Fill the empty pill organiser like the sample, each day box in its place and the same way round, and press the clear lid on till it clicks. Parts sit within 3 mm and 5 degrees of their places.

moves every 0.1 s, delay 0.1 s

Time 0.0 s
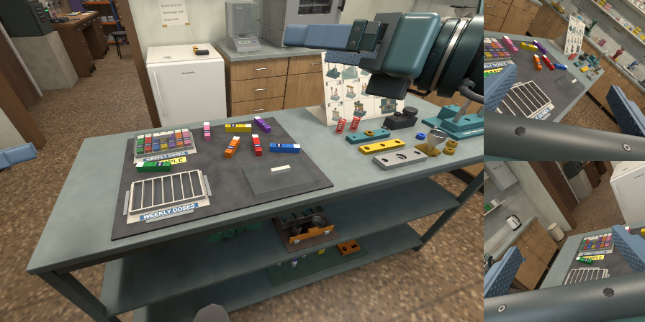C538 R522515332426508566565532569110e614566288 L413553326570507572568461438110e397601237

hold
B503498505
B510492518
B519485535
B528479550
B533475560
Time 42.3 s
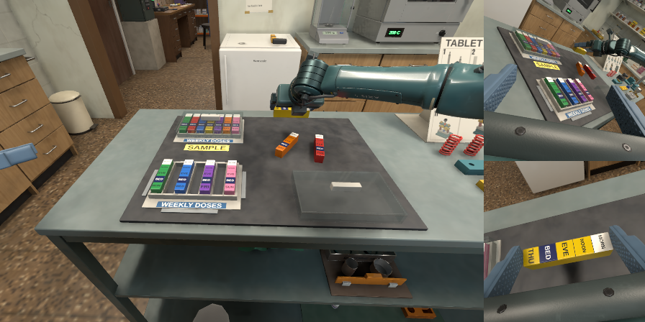C538 R534572404500564577600500500104e589525312 L413553326570507572568461438110e397601236

R473501479500481500500
R473501478500481500500e508497495
R472500478500482500500
R472500478500482500500
R473500477499481500500
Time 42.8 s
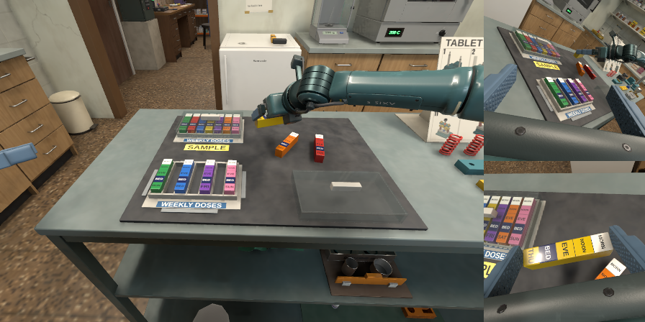C538 R519572392473564572594500535104e594524309 L413553326570507572568461438110e397601237

R473500477499481500500
R473500477500482500500
R473501477500482500500e499497500
R473500476500481500500
R473500476500481500500
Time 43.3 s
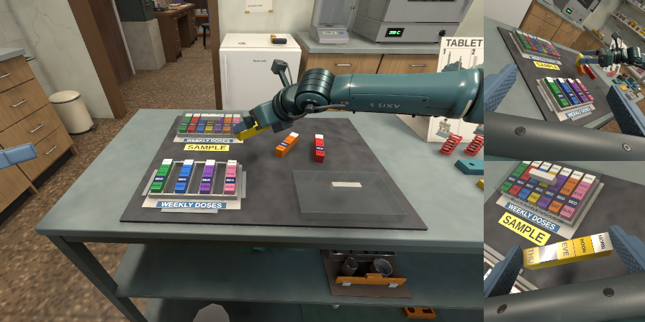C538 R504572379449564558575500566104e595524308 L413553326570507572568461438110e397601237

R474500476500482500500
R474500476500482500500
R474500475500481500500
R474501476500481500500
R475501476500481500500
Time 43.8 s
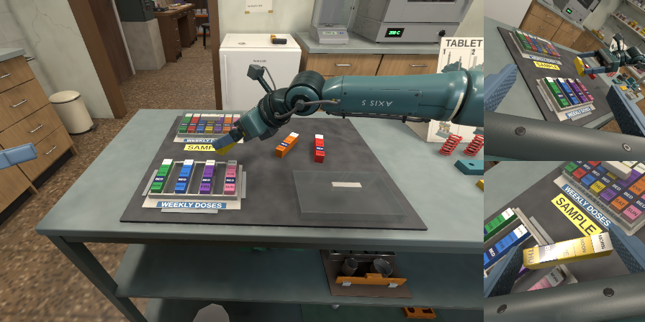C538 R489572365432564536547500588104e593526310 L413553326570507572568461438110e397601237

R475500475500481499500
R475500475501482500500
R476503476501482500500
R478507478500483500500
R485514485500488500500
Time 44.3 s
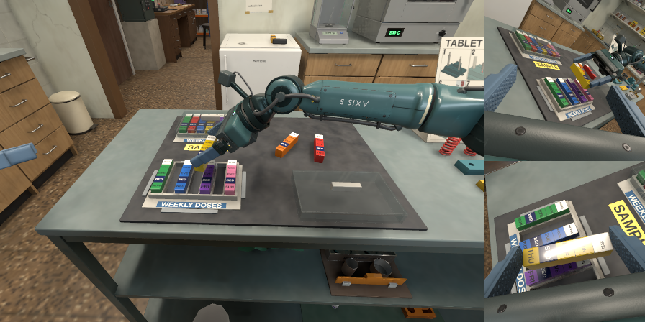C538 R475572351424564510513500599104e586533314 L413553326569507572568461438110e397601237

R492520492500494500500
R497514497
hold
hold
hold
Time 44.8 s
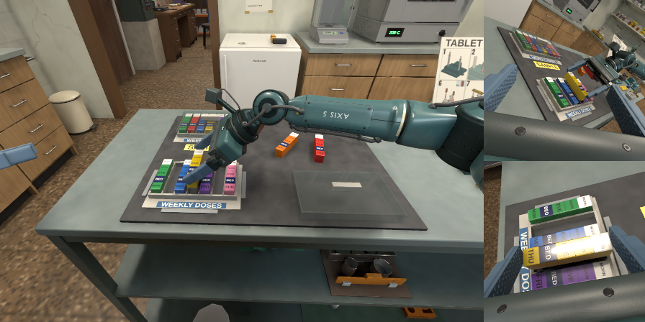C538 R471579346423564501501500600104e582539316 L413553326569507572568461438110e397601237

R500506499499499500500
R499511498
R499512499
R499510500
R500510500
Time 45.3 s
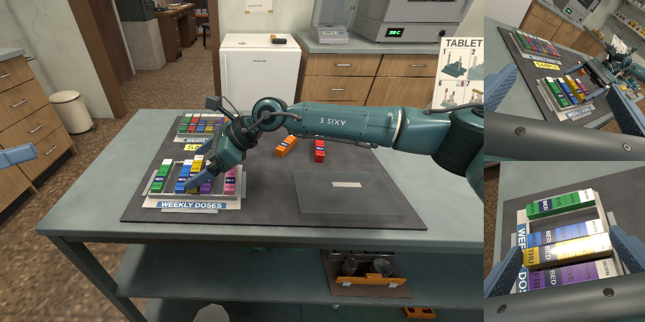C538 R471583346423564500501501600104e582541316 L413553326569507572568461438110e397601237

R500510500500500500510
R500506500
hold
hold
R502485500
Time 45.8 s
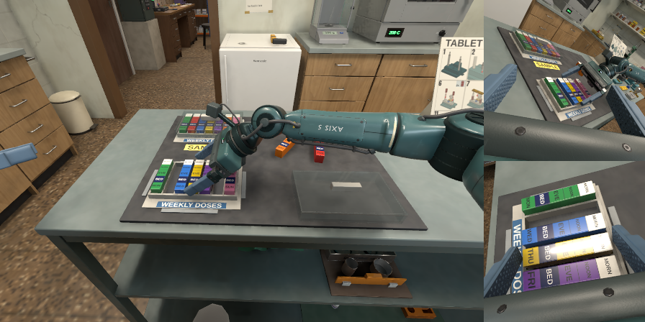C538 R471586346423564500501501600110e582543316 L413553326570507572568461438110e397601237

R506471502e506483499
R520472508500502500500
R534482513500503501500
R543492516500503502500
R546499517500503502500
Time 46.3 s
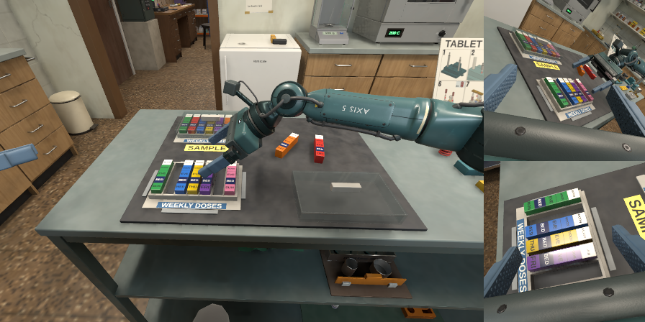C538 R479576349423563502503501600110e588539313 L413553326570506572568461438110e397601236

R547502518500503502500
R547502519500503502500
R547502518500504502500
R547501518501504502500
R547501518501503502500
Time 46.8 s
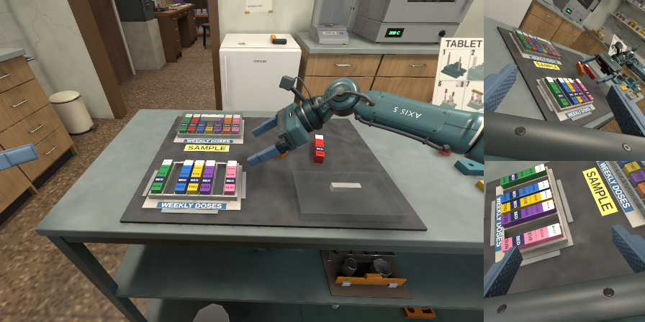C538 R507576360420560508510501599110e604544304 L413553326570506572568461438110e397601236

R547502518500503501500e514501488
R547502518500504501500e513500488
R547501518501504502500e511503489
R547501518501503502500e508504491
R545502517500503502500e505501495
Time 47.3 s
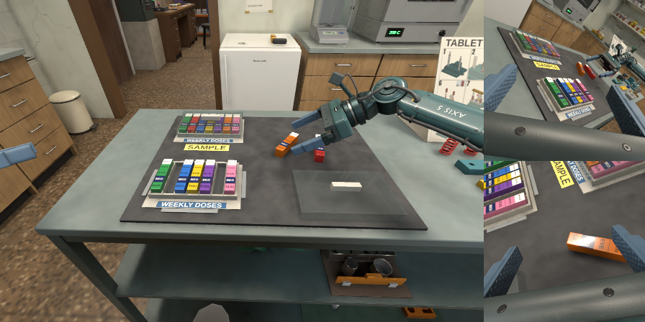C538 R534576371419557514517500599110e612545297 L413553326570507572568461438110e397601237

R539502515500503501500e503500497
R533501513500503501500e501501499
R524501510e499502500
R516501506500501500500
R507500503
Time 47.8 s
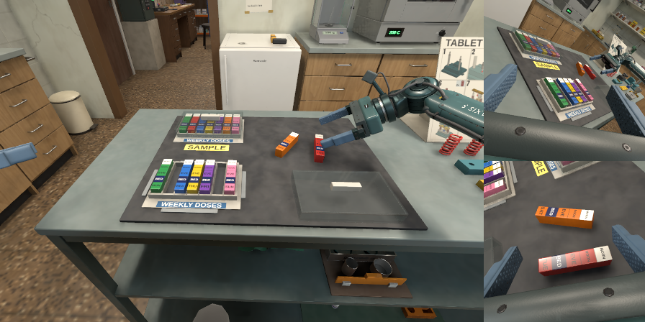C538 R551577378418555517521500598110e613546295 L413552326570507572568461438110e397601237

R502500501
hold
hold
R496511501
R492522501
R493524501
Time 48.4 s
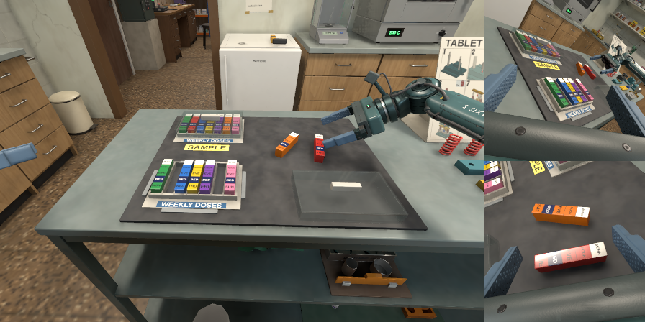C538 R552579379418555518521500598110e613547296 L413553326570506572568461438110e397601237

R497518500
R500510500
hold
hold
R500500500500500500493
